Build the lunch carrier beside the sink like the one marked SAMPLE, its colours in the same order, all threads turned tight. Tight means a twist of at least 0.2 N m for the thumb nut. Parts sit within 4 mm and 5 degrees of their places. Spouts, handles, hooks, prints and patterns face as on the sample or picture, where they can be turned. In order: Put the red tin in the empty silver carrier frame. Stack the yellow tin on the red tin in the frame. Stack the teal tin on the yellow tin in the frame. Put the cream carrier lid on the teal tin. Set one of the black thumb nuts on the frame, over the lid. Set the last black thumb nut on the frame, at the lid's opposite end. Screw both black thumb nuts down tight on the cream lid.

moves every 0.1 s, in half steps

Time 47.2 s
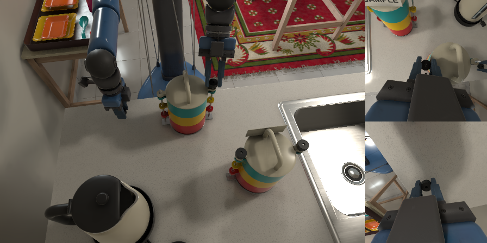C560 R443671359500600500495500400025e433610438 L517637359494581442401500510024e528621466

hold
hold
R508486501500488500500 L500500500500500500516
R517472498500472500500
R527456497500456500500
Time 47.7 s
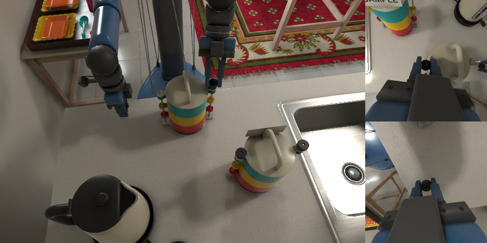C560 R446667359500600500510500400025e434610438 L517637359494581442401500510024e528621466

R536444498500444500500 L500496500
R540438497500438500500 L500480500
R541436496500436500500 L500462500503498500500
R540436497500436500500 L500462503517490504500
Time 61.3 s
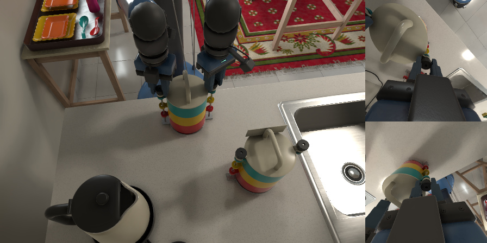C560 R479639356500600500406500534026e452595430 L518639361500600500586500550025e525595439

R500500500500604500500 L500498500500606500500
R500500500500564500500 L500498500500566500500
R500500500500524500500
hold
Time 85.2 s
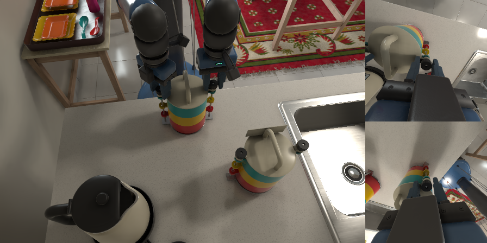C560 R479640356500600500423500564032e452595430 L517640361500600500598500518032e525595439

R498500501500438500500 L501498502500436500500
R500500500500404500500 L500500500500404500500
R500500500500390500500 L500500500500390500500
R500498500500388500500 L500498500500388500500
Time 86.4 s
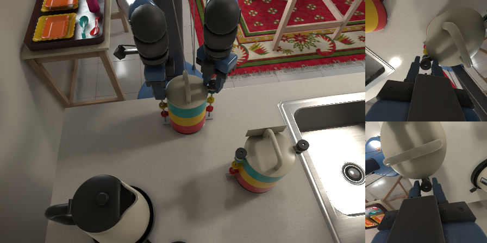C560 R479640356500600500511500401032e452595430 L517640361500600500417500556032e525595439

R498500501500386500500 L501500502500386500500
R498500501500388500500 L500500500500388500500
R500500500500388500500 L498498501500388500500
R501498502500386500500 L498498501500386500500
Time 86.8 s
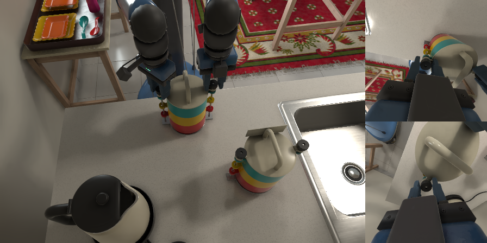C560 R479640356500600500582500443032e452595430 L517640361500600500404500473032e525595439

R501498502499386498500 L501500502500386500500
R500500500499394498500 L501500502500396500500
R498500501500434500500 L500498500500434500500
hold
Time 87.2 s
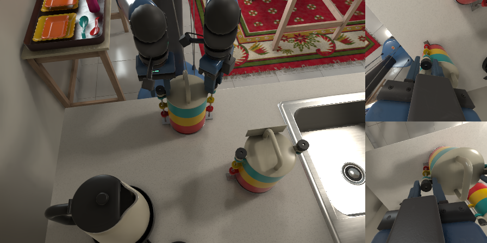C560 R479640356500600500599500511032e452595430 L518640361500600500445500417032e525595439

hold
R500498500500500500500
hold
R500500500500500500484 L500500503500500500484
R500500500500502500500 L500500503500502500500
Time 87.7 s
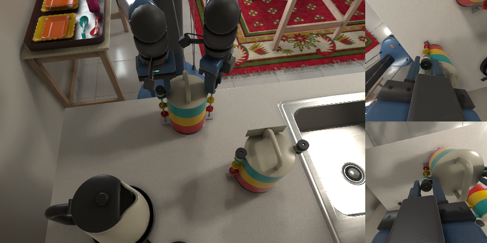C560 R479640356500600500599500512032e452595430 L517640361500600500446500416032e525595439

R500498500500506500500 L500500500500506500500
R501498502500514500500 L500498500500514500500
R500500503500522500500 L500498500500522500500
R500500503500526500500 L500498500500524500500
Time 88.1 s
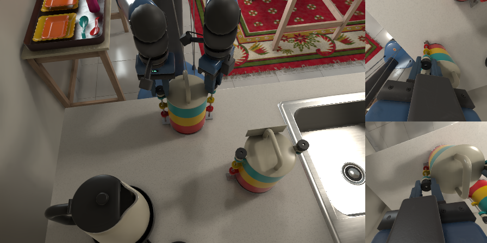C560 R479640356500600500600500500026e452595430 L517640361500600500436500423026e525595439

R500500503500524500500 L500498500500524500500
R501500502500524500500 L500498500500524500500
R500500500500524500500 L500498500500524500500
R500500500500524500500 L500498500500524500500
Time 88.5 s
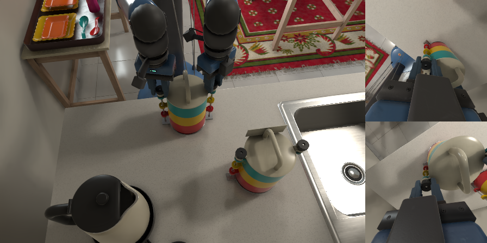C560 R479640356500600500598500481026e452595430 L518640361500600500423500436026e525595439

R500500500500526500500 L500498500500526500500
R500500500500542500500 L500498500500542500500
R500500500500556500500 L500498500500558500500
R500500500500548500500 L500498500500548500500
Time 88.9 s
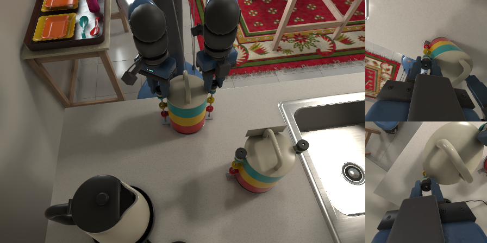C560 R479640356500600500587500450026e452595430 L518640361500600500406500466026e525595439

R501500502500532500500 L500498500500532500500
R501500502500526500500 L498498501500524500500
R501500502500524500500 L498498501500524500500
R500500500500522500500 L498498501500524500500
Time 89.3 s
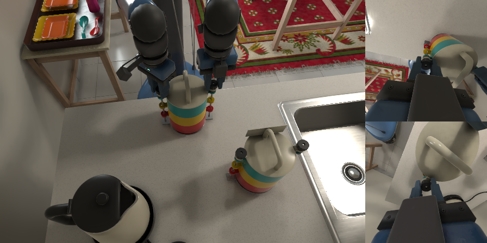C560 R479640356500600500575500434026e452596430 L518640361500600500401500485026e525595439

R500500500500526500500 L498498501500526500500
R500500500500544500500 L498498501500542500500
R500500500500556500500 L498498501500558500500
R500500500500548500500 L498498501500550500500
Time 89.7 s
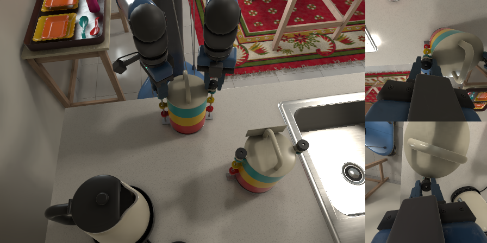C560 R479640356500600500549500413026e451596430 L518640361500600500402500518026e525596439

R501500502500534500500 L498498501500532500500
R501500502500526500500 L498498501500524500500
R502500499500524500500 L498498501500524500500
R502500499500522500500 L498498501500524500500
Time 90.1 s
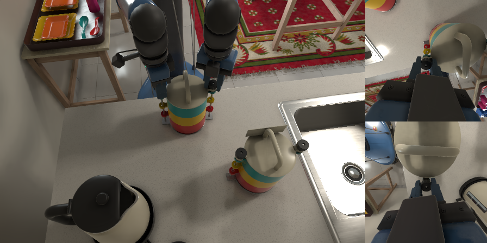C560 R479640356500600500531500405026e452596430 L518640361500600500407500537026e525596439

R500500500500522500500 L498498501500524500500
R501500502500524500500 L498498501500524500500
R501500502500524500500 L498498501500524500500
R503500500500524500500 L498498501500524500500
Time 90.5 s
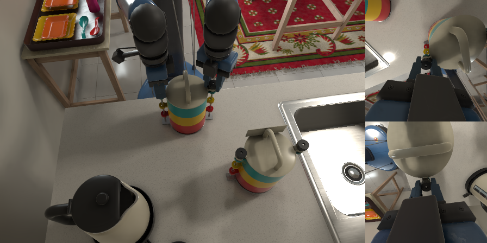C560 R479640356500600500514500401026e452596430 L518640361500600500415500552026e525596439

R502500499500526500500 L498498501500524500500
R502500499500524500500 L498498501500526500500
R500500500500494500500 L500500500500494500500
hold
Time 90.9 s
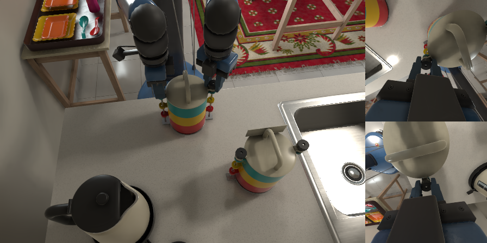C560 R479640356500600500509500400026e452595430 L518640361500600500418500557026e525596439

hold
hold
hold
R501500502500520500500
R501500502500544500500
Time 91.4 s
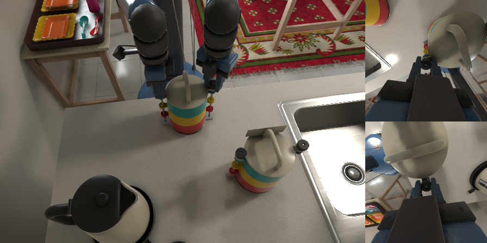C560 R479640356500600500499500400026e452595430 L518640361500600500417500556026e525595439

R501500502500554500500
R498500501500554500500
R500500500500494500500 L500500500500500500500
R500500500500470500500
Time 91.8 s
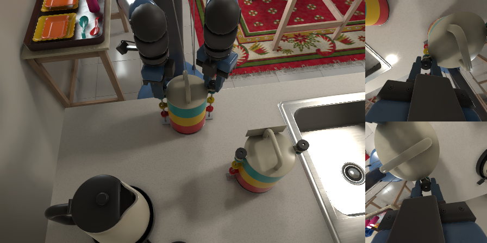C560 R479640356500600500485500401025e452596430 L518640361500600500417500556026e525595439

hold
hold
hold
R500500500500504500500 L500500500500506500500
R500500500500510500500 L500500500500512500500
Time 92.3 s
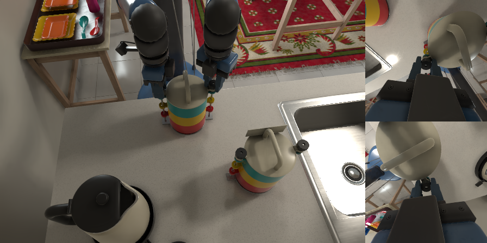C560 R479640356500600500484500401025e452596430 L518640361500600500419500558026e525595439

R500500500500514500500 L500500500500514500500
R500500500500514500500 L500500500500514500500
L500500500500512500500
hold
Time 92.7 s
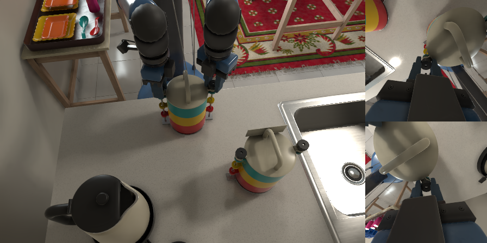C560 R479640356500600500477500403024e452595430 L518640360500600500423500564026e525595439

R500500500500502500500
hold
hold
R500500500500500500510 L500500503500502500510
R500500500500500500508 L500500503500502500506
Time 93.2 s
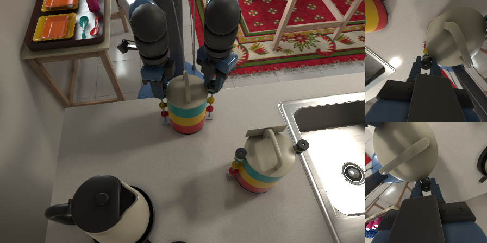C560 R479640356500600500476500403024e452595430 L518640360500600500423500564026e525595439

hold
hold
L500498500
hold
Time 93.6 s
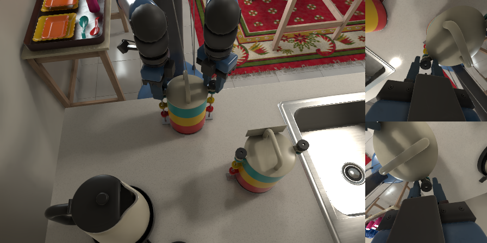C560 R479640356500600500476500403032e452595430 L518640361500600500424500565032e525596439

hold
hold
R500498500500502500484 L500500500500500500484
R500498500500504500500
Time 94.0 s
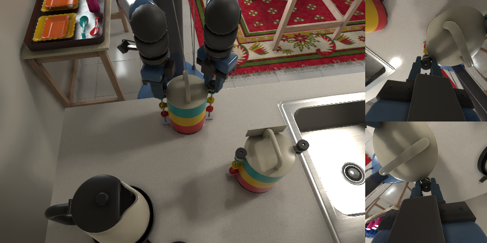C560 R479640356500600500475500403024e452595430 L518640361500600500424500565026e525595439

R500498500500514500500
R500498500500524500500
R500498500500538500500
R500498500500546500490
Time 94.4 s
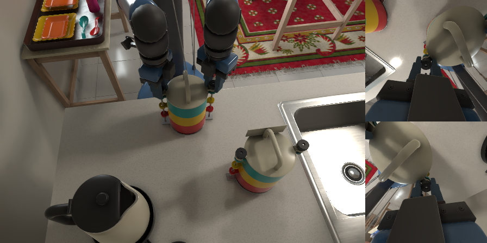C560 R479640356500600500456500410024e452595430 L518640361500600500424500565026e525595439

R500500500500492500500
hold
hold
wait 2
R500500503500504500500
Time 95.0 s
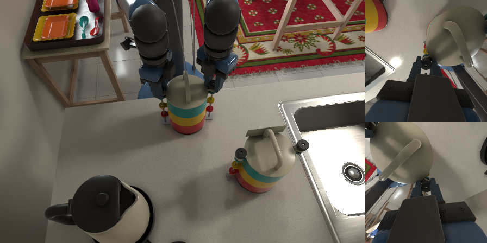C560 R479640356500600500462500407024e452595430 L518640361500600500424500565026e525595439

R500500503500510500500
R500500500500514500500
R500500500500514500500
R500500500500510500500
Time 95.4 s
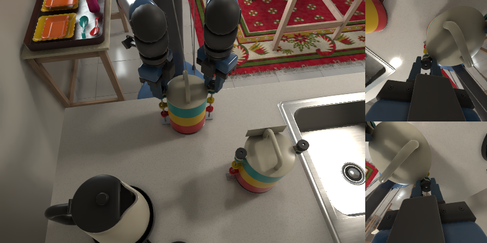C560 R479640356500600500456500410024e452595430 L518640361500600500424500565026e525595439

R500500500500506500500
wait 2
R500500500500502500510 L500500500500500500510
R500500500500502500508 L500500500500500500506
hold
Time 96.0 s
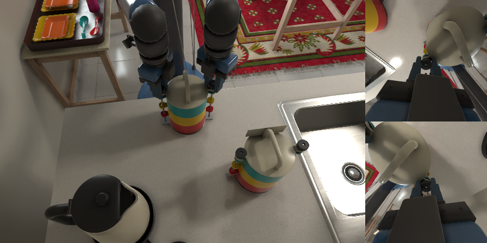C560 R479640356500600500455500411024e452595430 L518640361500600500424500565026e525595439

hold
hold
hold
hold
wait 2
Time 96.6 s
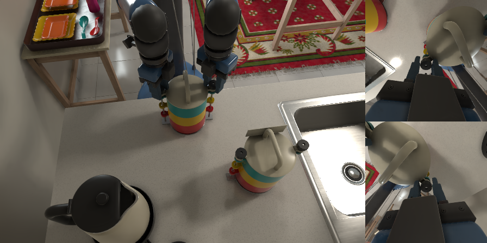C560 R479640356500600500454500411032e452595430 L518640360500600500424500565032e525595439

R500482500500500500518 L500480500500500500518
R496464501 L504464502
R474456504494500500500 L524454509494500500500
R448460508490500498500 L549456516489500499500
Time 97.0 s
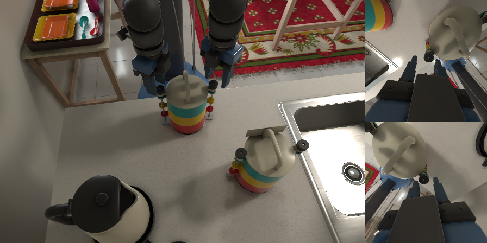C560 R475633356500600497454498411044e451596430 L521632361500600497424502565050e526596439

R424476511486500496500 L574474523484500500500
R409494508482500497500 L588494527483500499500
R412502509483500499500 L585504529483500499500
R423502509486500499500 L573504529485500498500
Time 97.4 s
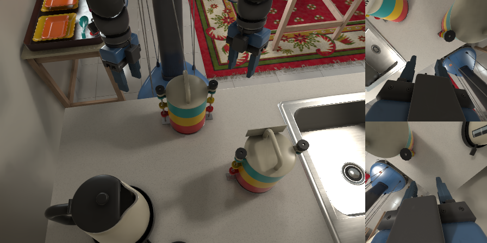C560 R456631358503599485454488412050e441607437 L539631368501599484424511564050e535606447

R444500506489500499500 L554504522489500496500
R464500505492500499500 L534502515493500498500
R481500503 L517500507
R494500500
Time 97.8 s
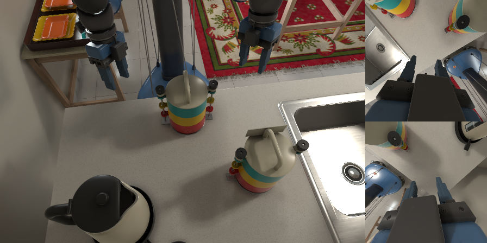C560 R449631359503598480454483413050e436611440 L546631370502598479424515564050e538611453

L500500500
hold
hold
hold
hold
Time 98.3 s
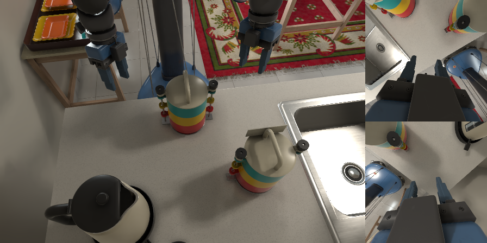C560 R449631359503598480454484413050e436611440 L546631370502598480424515564050e538611452

hold
hold
hold
hold
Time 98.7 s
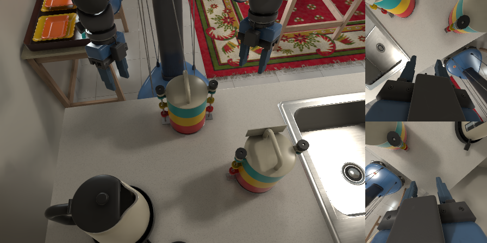C560 R449631359503598480454484413050e436611440 L546631370502598480424515564050e538611452

hold
hold
hold
hold
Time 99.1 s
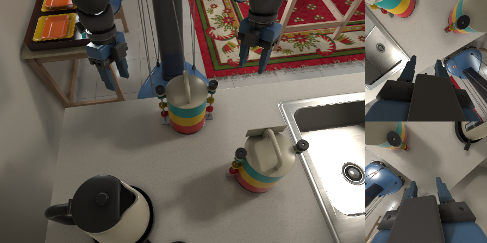C560 R449631359503598480454484413050e436611440 L546631370502598480424515564050e538611452

done
